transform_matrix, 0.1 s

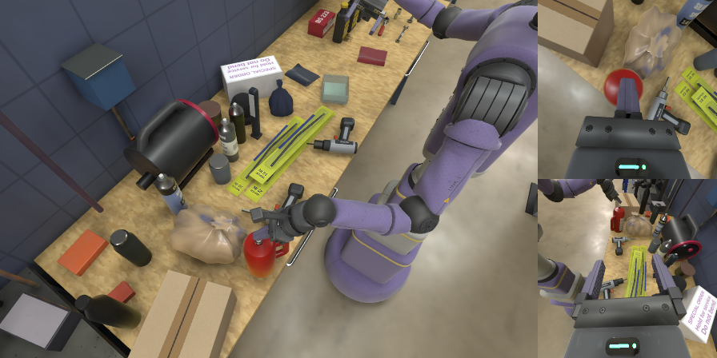R 387 -105 424, -6 96 -27, 96 14 26, 68. L 299 506 221, 57 43 -70, 60 -80 0, 0. Camera 119 706 880, 32 -44 -84, -81 -58 -1
right matrix: -0.286 0.956 -0.064 0.387 0.245 0.137 0.960 -0.105 0.926 0.259 -0.273 0.424; gripper: 0.068
left matrix: 0.558 0.600 0.573 0.299 0.419 -0.800 0.429 0.506 0.716 0.001 -0.698 0.221; gripper: 0.000

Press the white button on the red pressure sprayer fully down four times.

right matrix: -0.287 0.956 -0.063 0.387 0.244 0.137 0.960 -0.107 0.926 0.260 -0.272 0.424
left matrix: 0.558 0.600 0.573 0.298 0.419 -0.800 0.430 0.506 0.716 0.001 -0.698 0.207
